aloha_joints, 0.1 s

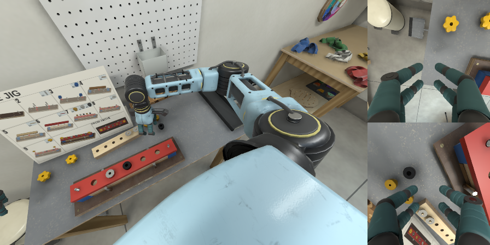R joints 71 42 -80 108 74 -90 -75, 444 -132 83, 2 1 -100, -76 65 -1, 38, tips 19 -27 131, 19 27 131, -19 27 131, -19 -27 131. L joints 113 69 -123 100 -84 77 -65, 465 372 121, 0 0 -100, -5 -100 0, 20, tips 19 19 131, 19 -18 131, -19 -18 131, -19 18 131. Torso joints 688. Base. Camera 108 -45 577, 43 -37 -82, -64 -76 0
[1.969, 1.210, -2.152, 1.743, -1.468, 1.343, -1.139, 0.18, 0.019, 0.019, 0.131, 0.019, -0.018, 0.131, -0.019, -0.018, 0.131, -0.019, 0.018, 0.131, 1.231, 0.730, -1.402, 1.882, 1.298, -1.567, -1.303, 0.34, 0.019, -0.027, 0.131, 0.019, 0.027, 0.131, -0.019, 0.027, 0.131, -0.019, -0.027, 0.131, 0.688, 0.000, 0.000, 0.000]

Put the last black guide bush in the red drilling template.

[1.969, 1.210, -2.153, 1.743, -1.468, 1.344, -1.139, 0.18, 0.019, 0.018, 0.132, 0.019, -0.019, 0.131, -0.019, -0.018, 0.131, -0.019, 0.018, 0.132, 1.205, 0.782, -1.424, 1.782, 1.288, -1.507, -1.581, 0.34, 0.019, -0.027, 0.131, 0.019, 0.027, 0.131, -0.019, 0.027, 0.131, -0.019, -0.027, 0.131, 0.688, 0.000, 0.000, 0.000]
